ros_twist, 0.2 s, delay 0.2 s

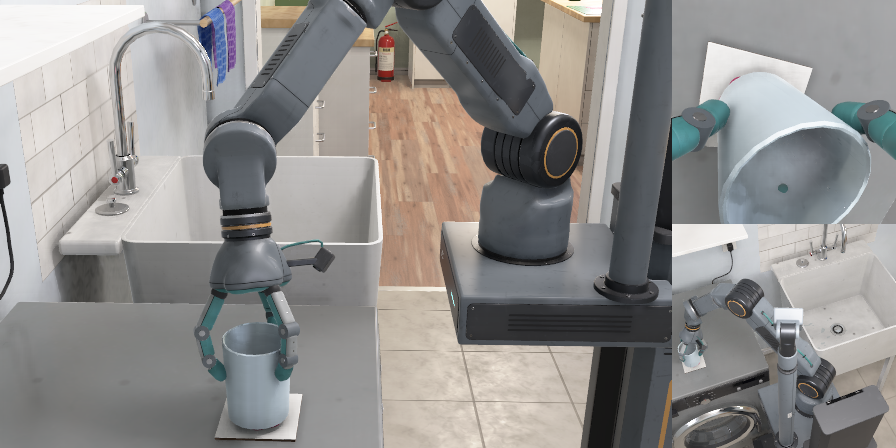R 446 409 78, -9 31 -95, 25 93 28, 72, tips 0 -47 146, 37 21 147, -38 21 146. Camera 329 1230 577, 3 -93 -36, -100 -3 0

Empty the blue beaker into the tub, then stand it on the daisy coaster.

twist: {linear: {x: 0.000, y: 0.001, z: -0.005}, angular: {x: 0.00, y: 0.00, z: 0.00}}
gripper: {position: 0.057}
thumb: {thumb_x: 0.000, thumb_y: 0.000, thumb_z: 0.000}
index: {index_x: 0.000, index_y: 0.000, index_z: 0.000}
middle: {middle_x: 0.000, middle_y: 0.000, middle_z: 0.000}
